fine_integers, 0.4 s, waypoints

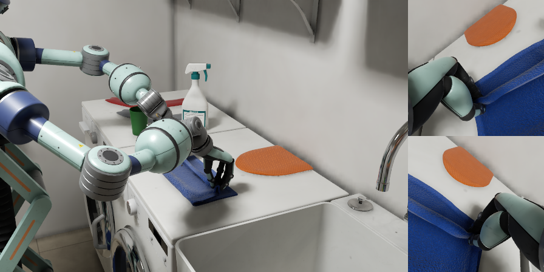R 616 -289 34, 1 0 -100, 100 6 1, 0, tips 14 34 125, 22 49 125, 7 49 126, -12 47 122. L 604 -55 33, 1 0 -100, -100 -5 -1, 2, tips 15 -26 123, 20 -43 123, 5 -43 124, -12 -47 122. Camera 66 -1330 656, 40 83 -37, 90 -43 2
61619,-28861,3410,21530,22784,67,0,1446,3412,12472,2196,4877,12520,693,4867,12593,-1243,4653,12202,60396,-5478,3306,-22696,21607,-49,222,1531,-2579,12349,2019,-4285,12290,474,-4318,12365,-1236,-4707,12167

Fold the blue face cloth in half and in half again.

62433,-28794,3362,21529,22786,63,54,1643,4761,11922,2034,4727,12320,492,5065,12392,-1343,5811,12301,61287,-5500,3296,-22697,21626,-47,537,1534,-2878,12300,2069,-5235,12490,374,-5469,12516,-1336,-5606,12267
